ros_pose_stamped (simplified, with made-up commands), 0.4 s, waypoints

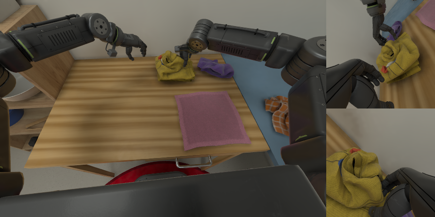R 633 -158 868, 0 0 -100, 100 6 0, 28, tips 13 19 104, 17 60 105, 4 59 105, -11 60 102, -23 61 91. L 638 55 912, 24 -6 -97, -35 92 -15, 40, tips 12 -13 104, 18 -65 106, 4 -66 105, -10 -66 102, -23 -68 92. Base. Head -6 57. Camera 124 -7 1265, 53 -5 -84, -10 -100 0
right_pose: {position: {x: 0.6328, y: -0.1575, z: 0.8677}, orientation: {x: -0.686, y: -0.727, z: -0.002, w: 0.000}}
right_gripper: {position: 0.0280}
right_thumb: {thumb_x: 0.0126, thumb_y: 0.0190, thumb_z: 0.1045}
right_index: {index_x: 0.0174, index_y: 0.0597, index_z: 0.1053}
right_middle: {middle_x: 0.0036, middle_y: 0.0595, middle_z: 0.1052}
right_ring: {ring_x: -0.0108, ring_y: 0.0600, ring_z: 0.1020}
right_little: {little_x: -0.0232, little_y: 0.0612, little_z: 0.0914}
left_pose: {position: {x: 0.6380, y: 0.0555, z: 0.9116}, orientation: {x: -0.188, y: 0.974, z: -0.054, w: 0.112}}
left_gripper: {position: 0.0400}
left_thumb: {thumb_x: 0.0122, thumb_y: -0.0130, thumb_z: 0.1044}
left_index: {index_x: 0.0177, index_y: -0.0651, index_z: 0.1056}
left_middle: {middle_x: 0.0035, middle_y: -0.0659, middle_z: 0.1049}
left_ring: {ring_x: -0.0101, ring_y: -0.0661, ring_z: 0.1018}
left_little: {little_x: -0.0233, little_y: -0.0680, little_z: 0.0920}
base: {forward: 0.0000, left: 0.0000, turn_left: 0.000}
head: {pan: -0.100, tilt: 1.000}

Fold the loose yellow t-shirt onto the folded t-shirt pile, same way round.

right_pose: {position: {x: 0.6331, y: -0.1478, z: 0.8661}, orientation: {x: -0.691, y: -0.723, z: -0.001, w: 0.001}}
right_gripper: {position: 0.0279}
right_thumb: {thumb_x: 0.0127, thumb_y: 0.0189, thumb_z: 0.1045}
right_index: {index_x: 0.0174, index_y: 0.0593, index_z: 0.1052}
right_ring: {ring_x: -0.0108, ring_y: 0.0594, ring_z: 0.1016}
right_little: {little_x: -0.0232, little_y: 0.0614, little_z: 0.0914}
left_pose: {position: {x: 0.6380, y: 0.0554, z: 0.9116}, orientation: {x: -0.188, y: 0.974, z: -0.054, w: 0.112}}
left_thumb: {thumb_x: 0.0124, thumb_y: -0.0126, thumb_z: 0.1045}
left_index: {index_x: 0.0177, index_y: -0.0653, index_z: 0.1056}
left_middle: {middle_x: 0.0035, middle_y: -0.0662, middle_z: 0.1054}
left_ring: {ring_x: -0.0101, ring_y: -0.0660, ring_z: 0.1018}
left_little: {little_x: -0.0233, little_y: -0.0683, little_z: 0.0921}
base: {forward: 0.0001, left: 0.0000, turn_left: 0.000}
head: {pan: -0.100, tilt: 0.998}
